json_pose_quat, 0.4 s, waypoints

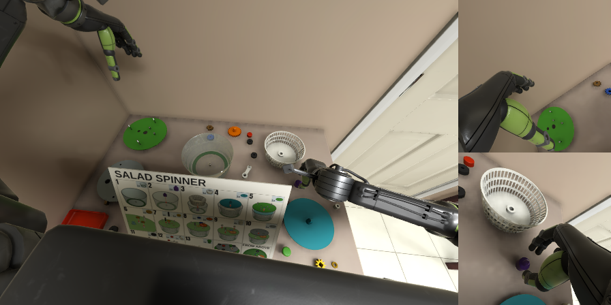R 387 -211 50, 0 1 -100, 97 -24 0, 37, tips 15 21 124, 24 72 125, 6 73 125, -10 40 66, -21 39 60. L 501 353 365, 1 0 -100, -100 0 -1, 96, tips 15 12 123, 21 -106 124, 4 -106 125, -13 -107 122, -28 -104 102. Base. Head 9 56. Camera 93 11 609, 55 8 -83, 15 -99 0
{"right": {"position": [0.387, -0.211, 0.050], "rotation": [0.005, -0.786, -0.618, -0.004], "gripper": 0.037, "thumb": [0.015, 0.021, 0.124], "index": [0.024, 0.072, 0.125], "middle": [0.006, 0.073, 0.125], "ring": [-0.010, 0.040, 0.066], "little": [-0.021, 0.039, 0.060]}, "left": {"position": [0.501, 0.353, 0.365], "rotation": [0.002, -0.708, 0.706, -0.002], "gripper": 0.096, "thumb": [0.015, 0.012, 0.123], "index": [0.021, -0.106, 0.124], "middle": [0.004, -0.106, 0.125], "ring": [-0.013, -0.107, 0.122], "little": [-0.028, -0.104, 0.102]}, "base": [0.000, 0.000, 0.000], "head": [0.150, 0.978]}

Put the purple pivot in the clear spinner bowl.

{"right": {"position": [0.387, -0.213, 0.017], "rotation": [0.002, -0.785, -0.620, -0.002], "index": [0.024, 0.073, 0.125], "little": [-0.022, 0.039, 0.059]}}
